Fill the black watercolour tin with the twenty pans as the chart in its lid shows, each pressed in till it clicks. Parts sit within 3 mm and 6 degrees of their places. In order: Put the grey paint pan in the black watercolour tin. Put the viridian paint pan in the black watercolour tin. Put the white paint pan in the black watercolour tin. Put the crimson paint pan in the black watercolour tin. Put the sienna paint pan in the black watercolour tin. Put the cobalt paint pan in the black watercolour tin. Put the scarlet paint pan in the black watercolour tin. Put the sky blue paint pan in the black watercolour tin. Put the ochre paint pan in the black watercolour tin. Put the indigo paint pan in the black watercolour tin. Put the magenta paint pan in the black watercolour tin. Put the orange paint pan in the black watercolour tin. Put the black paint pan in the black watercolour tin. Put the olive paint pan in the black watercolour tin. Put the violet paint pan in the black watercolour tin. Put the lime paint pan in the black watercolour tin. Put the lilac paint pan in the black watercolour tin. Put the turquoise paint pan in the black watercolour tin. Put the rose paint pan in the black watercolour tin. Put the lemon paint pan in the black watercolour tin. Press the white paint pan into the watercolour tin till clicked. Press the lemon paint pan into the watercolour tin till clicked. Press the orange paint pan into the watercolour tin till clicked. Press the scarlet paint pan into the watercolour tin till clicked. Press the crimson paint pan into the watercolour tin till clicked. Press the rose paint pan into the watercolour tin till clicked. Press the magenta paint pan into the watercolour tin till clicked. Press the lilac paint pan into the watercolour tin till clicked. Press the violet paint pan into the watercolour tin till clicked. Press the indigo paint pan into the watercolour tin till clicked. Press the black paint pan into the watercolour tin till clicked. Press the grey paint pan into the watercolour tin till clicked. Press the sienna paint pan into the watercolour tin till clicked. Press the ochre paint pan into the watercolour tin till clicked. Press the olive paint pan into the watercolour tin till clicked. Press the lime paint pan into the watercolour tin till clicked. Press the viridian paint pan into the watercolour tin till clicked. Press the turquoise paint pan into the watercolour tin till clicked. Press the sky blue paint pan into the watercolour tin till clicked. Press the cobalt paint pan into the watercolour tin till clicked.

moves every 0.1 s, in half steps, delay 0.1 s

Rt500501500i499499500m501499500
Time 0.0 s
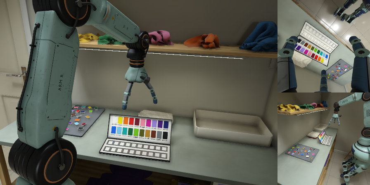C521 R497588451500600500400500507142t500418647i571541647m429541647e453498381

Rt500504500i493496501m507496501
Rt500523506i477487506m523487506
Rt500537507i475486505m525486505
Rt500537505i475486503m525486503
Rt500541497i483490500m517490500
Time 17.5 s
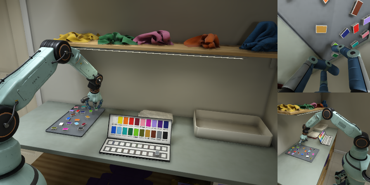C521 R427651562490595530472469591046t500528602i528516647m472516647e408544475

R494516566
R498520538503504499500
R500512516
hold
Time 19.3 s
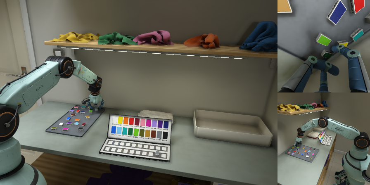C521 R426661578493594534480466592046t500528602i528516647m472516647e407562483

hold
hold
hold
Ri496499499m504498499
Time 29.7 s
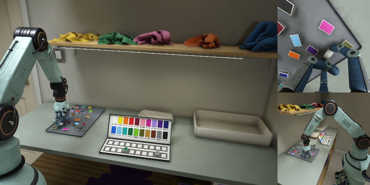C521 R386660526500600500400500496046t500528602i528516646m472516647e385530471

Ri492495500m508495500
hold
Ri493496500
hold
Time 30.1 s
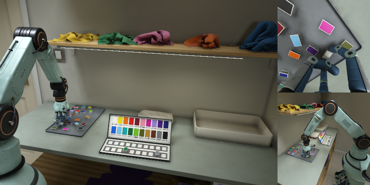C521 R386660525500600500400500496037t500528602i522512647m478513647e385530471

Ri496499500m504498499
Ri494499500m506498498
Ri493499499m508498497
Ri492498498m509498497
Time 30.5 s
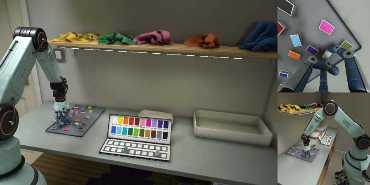C521 R386660525500600500400500496035t500528602i521511648m479511647e385530471

Ri491499497m510499496
Ri490499496m511499496
hold
hold
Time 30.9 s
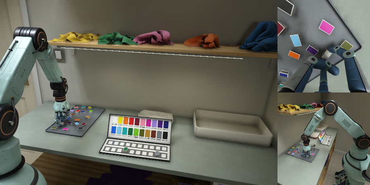C521 R386660525500600500400500496034t500528602i521511647m480511646e385530471

hold
R504482498
R512466491
R537462473500504500500
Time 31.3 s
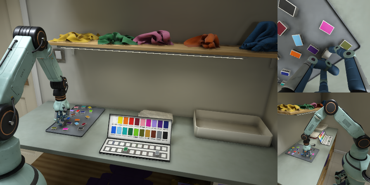C521 R387657525500600500400500496034t500528602i521511647m480511646e385529470

R563466456500506500500
R579478444500508500500
R585492441500508500500
R585500441500506500500
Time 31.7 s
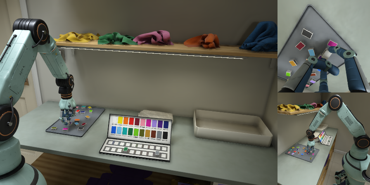C521 R401651515500600501400500501034t500528602i521511647m480511646e391521463

R583500442498506499500
R584500440498508499500
R587500442500508500500
R589500443498508499500
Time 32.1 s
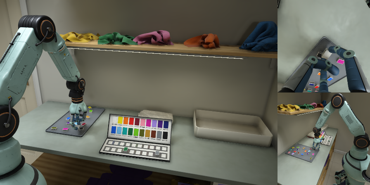C521 R420652502500600501400500506034t500528602i521511647m480511646e400518457

R589500448498508499500
R591500451498508499500
R592500454499506497500
R596500459501506498500
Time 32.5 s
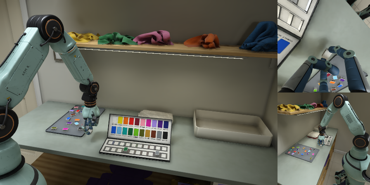C521 R440652491500600500401500512034t500528602i521511647m480511646e410517452

R597500462500508500500
R593504469498508499500
R583508477499506497500
R555514486
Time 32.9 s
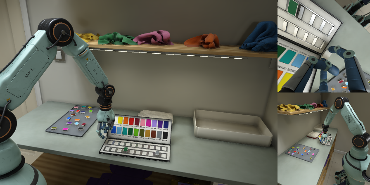C521 R461652483500600500402500517034t500528602i521511647m480511646e421520448

R528520491
R511514497
hold
hold
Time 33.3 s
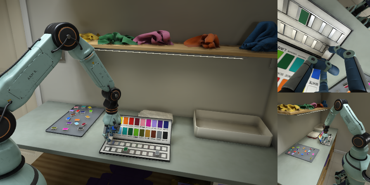C521 R467655481500600500402500518034t500528602i521511647m480511646e426523448

hold
R498510503
R495522504
R496522502
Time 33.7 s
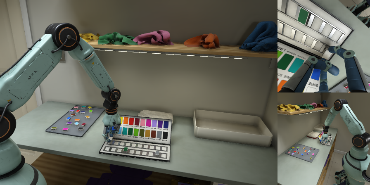C521 R467657482501600500402501518034t500528602i521511647m480511646e426524448

R500516500
hold
hold
Ri498500499m501501501
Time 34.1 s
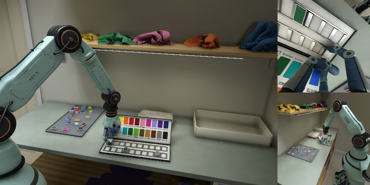C521 R467659482501600500402501518034t500528602i521511647m480511646e428526450

Ri496500499
Ri505505499m491506500
Ri510508499m489508498
Ri512509499m491506497
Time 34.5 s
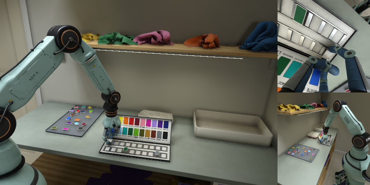C521 R467659482501600500402501518039t500528602i523513646m476514647e428526450

Ri508504500m495503499
Ri500499501m500499501
Ri496497501m502498502
Rm503498501
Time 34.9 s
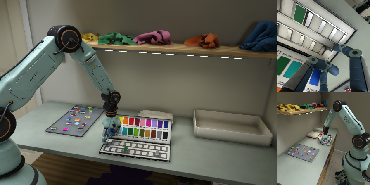C521 R467659482501600500402501518051t500528602i531518647m469518646e428526450

Ri497498500
hold
hold
R499484502
R494468503
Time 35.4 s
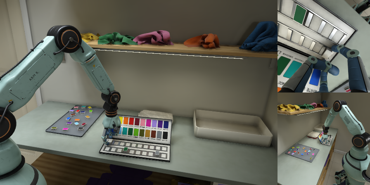C521 R466659482501600500402501518046t500528602i528516647m472516647e427525449

R470462508500504500500
R443464518500506500500
R431478538500506500500
R424494558499508502500
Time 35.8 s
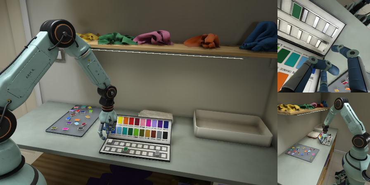C521 R460652484501600500402501520046t500528602i528516647m472516647e421520448

R427500569499508502500
R430502572499508502500
R432500572502508501500
R433500574502508501500
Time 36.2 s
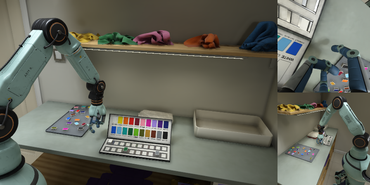C521 R442651500501600499404501527046t500528602i528516647m472516647e411521456

R433500574500508500500
R434502573499508502500
R439504569501506503500
R447508559502506501500
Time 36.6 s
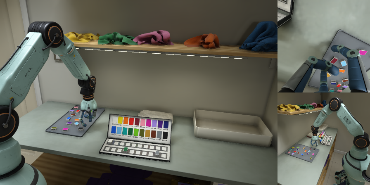C521 R427651516500600499406500533046t500528602i528516647m472516647e404525463

R464510542
R480514523
R492510509
hold
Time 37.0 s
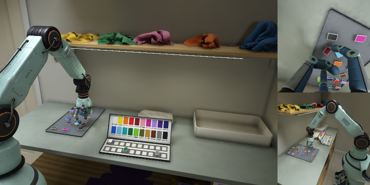C521 R420653524500600500406500535046t500528602i528516647m472516647e401528467

hold
hold
hold
R500512500
R503524499
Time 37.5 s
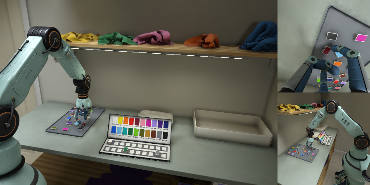C521 R420654524500600500406500535046t500528602i528516647m472516647e401529467

R503528499
R500524500
R498514499
hold
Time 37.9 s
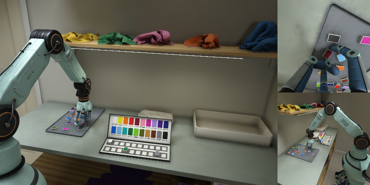C521 R420659524500600500406500535046t500528602i528516647m472516647e402532469

hold
hold
Ri492495500m508495500
hold
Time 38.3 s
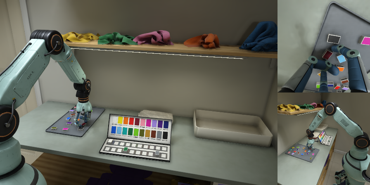C521 R420660524500600500406500535046t500528602i528516647m472516647e402532469

Rm507496500
hold
Ri496499499m504499499
Ri495499498m506499499
Ri493498497m508498498
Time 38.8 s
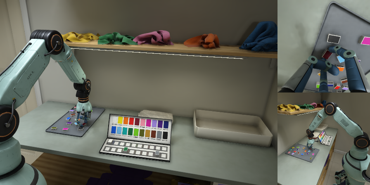C521 R420660524500600500406500535036t500528602i522512647m478512647e402532469

Ri492498497m509498498
Ri491499497m510499497
Ri490499497m511499497
hold
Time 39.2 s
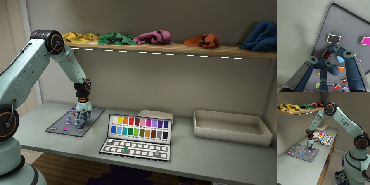C521 R420660524500600500406500535034t500528602i521511647m480511647e402532469

hold
R505482496500498500500
R511464485
R525460457500498500500
R542468428500496500500
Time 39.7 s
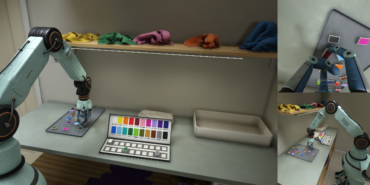C521 R422655522500600500406500534034t500528602i521511647m480511647e402529467

R554480411500494500500
R558492409500494500500
R562498411498494499500
R567500417498494499500
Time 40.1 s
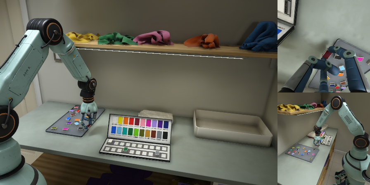C521 R434651502500600501405500530034t500528602i521511647m480511647e407520457

R575500423500492500500
R583500430500492500500
R590500441498494499500
R597500453498494499500
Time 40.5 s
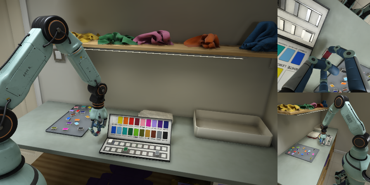C521 R451651486500600501403500524034t500528602i521511647m480511647e416518449

R600502464498494499500
R604502473498494499500
R605500483500494500500
R608500489501494498500
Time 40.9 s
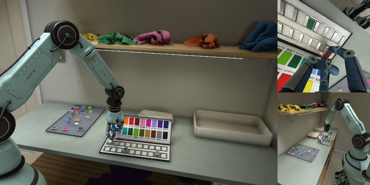C521 R474651478500600500402500520034t500528602i521511647m480511647e427522445

R605504492499494497500
R592508494499494497500
R565514496
R536518498
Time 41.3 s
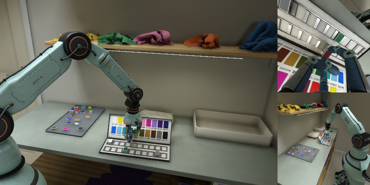C521 R495652477500600500401500515034t500528602i521511647m480511647e439531444

R514512499
hold
hold
R500512500
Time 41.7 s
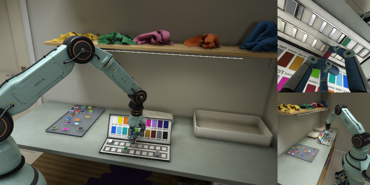C521 R498654476501600500401500515034t500528602i521511647m480511647e442535444

R500524500502502501500
R500524500
R500516500
R500508500
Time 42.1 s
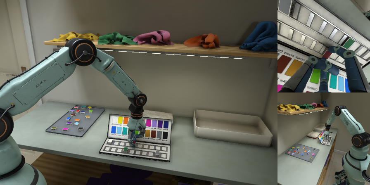C521 R498659476500600501401500516034t500528602i521511647m480511647e443537444

hold
hold
Ri508504500m492504500
Ri513508500m487508500
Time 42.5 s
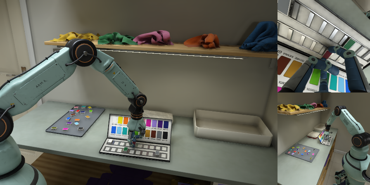C521 R498659476500600501401500516034t500528602i521511647m480511647e444537444

Ri513507499m487508499
Ri508505499
Ri499500500m500500499
Ri495498501m504497501
